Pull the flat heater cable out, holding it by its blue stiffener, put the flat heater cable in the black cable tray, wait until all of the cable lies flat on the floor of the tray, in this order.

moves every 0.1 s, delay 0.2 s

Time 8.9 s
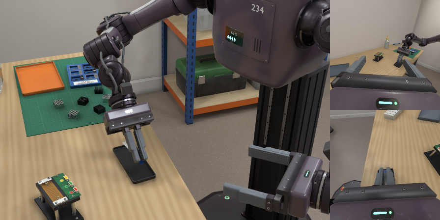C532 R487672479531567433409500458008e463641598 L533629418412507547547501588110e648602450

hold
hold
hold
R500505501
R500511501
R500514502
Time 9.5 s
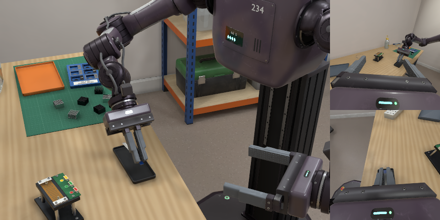C532 R487673479531567433409500458008e463641599 L533629418412507547547501588110e648602450

R500513502
R500511501
R500507501
R501504501
R500503501
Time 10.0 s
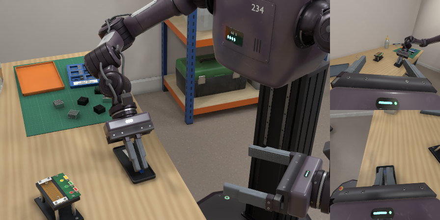C532 R487679479531567433409500458008e464643600 L533629418412507547547501588110e648602450

hold
hold
hold
R501499502499500500511
hold
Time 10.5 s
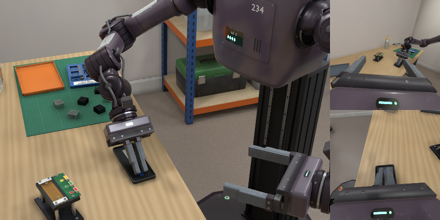C532 R487681479531567433409500458008e465644600 L533629418412507547547501588110e648602450

hold
hold
hold
hold
R500496501
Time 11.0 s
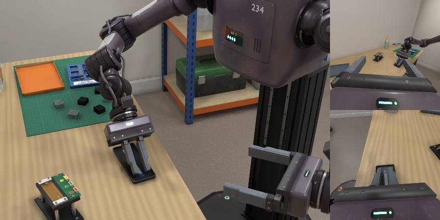C532 R487681479531566432409500458019e465644600 L533629418412507547547501588110e648602450

R500489502
R499480505500500500540
R497472508500500500540
R494468512500500500540
R492466518500500500540
R491467522500499500540
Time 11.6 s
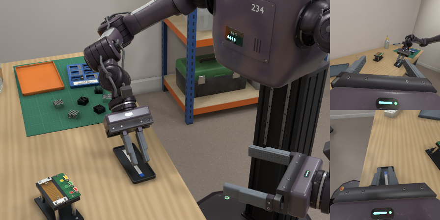C532 R486673481531566432409500458019e463641601 L533629418412507547547501588110e648602450

R490472523500499500531
R491478521
R493484517e499493510
R495490511e500498505
R498496506
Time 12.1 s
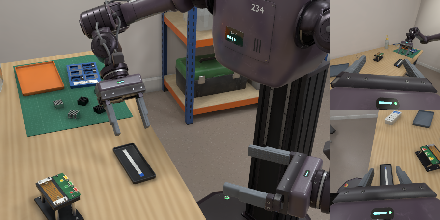C532 R481657491531567432409499458070e460633609 L533628418412507547547501588110e648602450

hold
hold
hold
hold
hold
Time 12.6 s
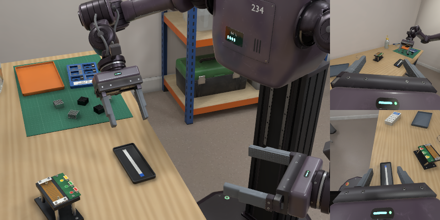C532 R480655494531567432409500458070e460632611 L533629418412507547547501588110e648602450

R500499501
hold
hold
hold
hold
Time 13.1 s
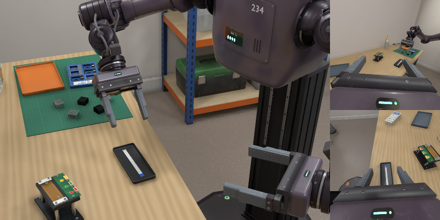C532 R480655494532567432409500457070e460632611 L533629418412507547547501588110e648602450

hold
hold
hold
hold
hold
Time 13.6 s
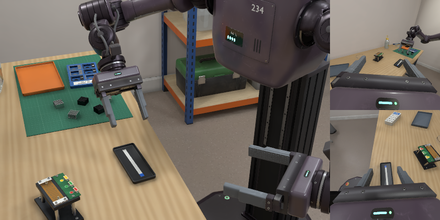C532 R480655494532567432409500457070e460632611 L533629418412507547547501588110e648602450

hold
hold
hold
hold
hold
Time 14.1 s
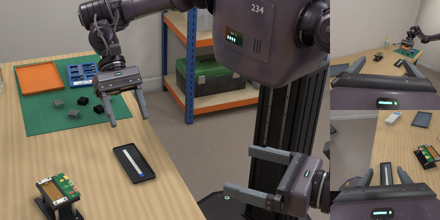C532 R480655494532567432409500457070e460632611 L533629418412507547547501588110e648602450

done
